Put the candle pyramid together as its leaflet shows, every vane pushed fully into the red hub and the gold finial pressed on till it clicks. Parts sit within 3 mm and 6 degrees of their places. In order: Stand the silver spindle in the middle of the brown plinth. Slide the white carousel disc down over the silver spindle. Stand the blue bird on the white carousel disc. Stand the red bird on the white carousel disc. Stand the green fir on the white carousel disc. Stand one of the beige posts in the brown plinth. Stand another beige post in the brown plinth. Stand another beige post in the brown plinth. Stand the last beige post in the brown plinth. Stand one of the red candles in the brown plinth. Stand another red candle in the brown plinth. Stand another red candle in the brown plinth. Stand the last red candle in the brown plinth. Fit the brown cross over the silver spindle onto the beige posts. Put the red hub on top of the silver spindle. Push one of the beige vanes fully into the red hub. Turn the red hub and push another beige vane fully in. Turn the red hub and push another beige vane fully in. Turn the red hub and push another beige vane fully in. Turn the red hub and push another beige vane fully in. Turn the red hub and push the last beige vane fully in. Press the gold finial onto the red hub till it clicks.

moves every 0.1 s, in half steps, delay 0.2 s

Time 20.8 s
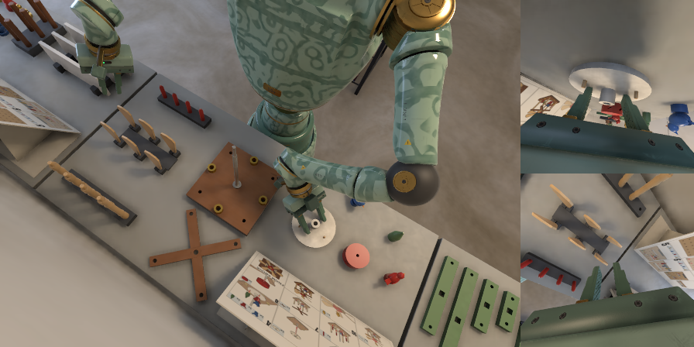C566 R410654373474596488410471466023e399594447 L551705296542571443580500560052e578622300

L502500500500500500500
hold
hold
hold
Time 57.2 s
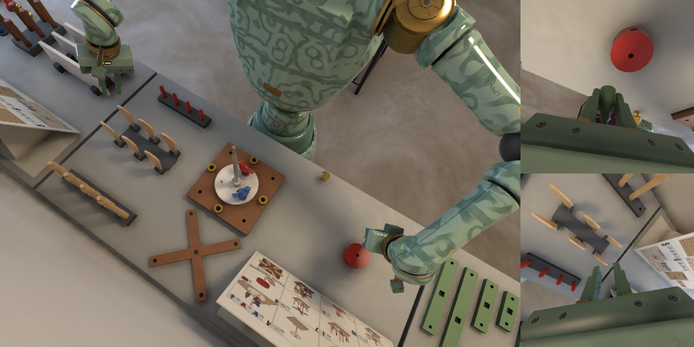C566 R410654373474596488410471466023e399594447 L584688288509591540402500521027e627605312

L377478509500504500500
L376482513500506500500
L376486515500510502500
L376490517500516502500
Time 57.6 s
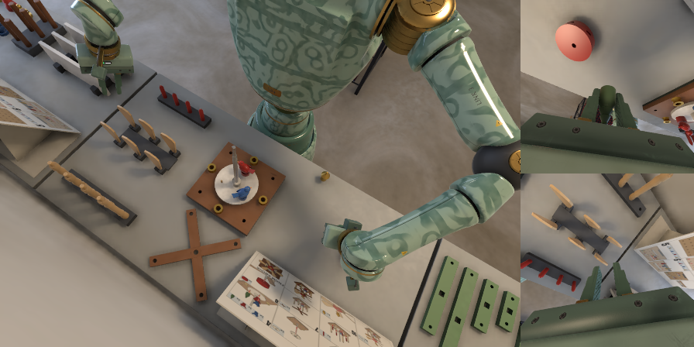C566 R410654373474596488410471466023e399594447 L558682289510591540403501523027e612607303

L378492519500518500500
L377494521500520500500
L379496522498522502500
L379498524498522502500
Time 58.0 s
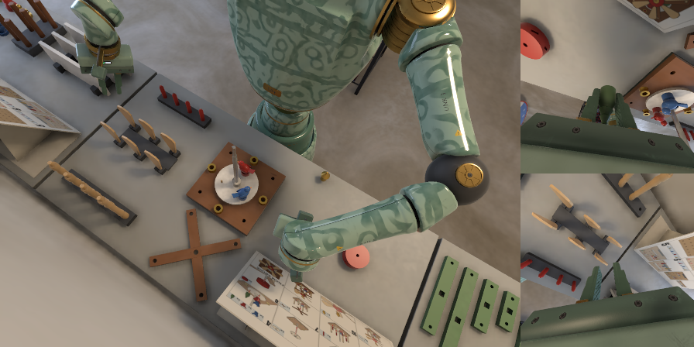C566 R410654373474596488410471466023e399594447 L531680293515591539406501535027e590609297

L383500526498520500500
L399502525500518500500
L415504523500516502500
L425508527498514502500
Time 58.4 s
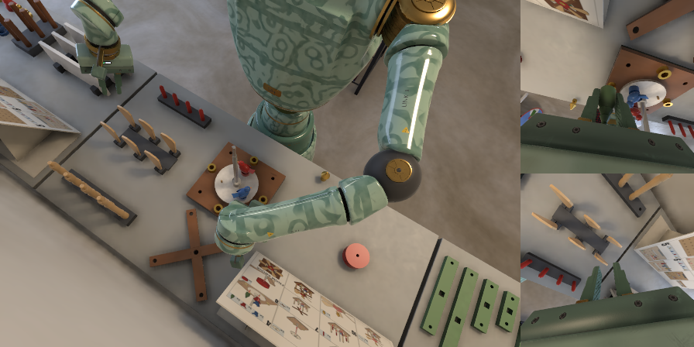C566 R410654373474596488410471466023e399594447 L505680298522591536413501549027e563611298

L425512537498516502500
L422526559500520502500
L427538576500522502500
L452542573498518502500
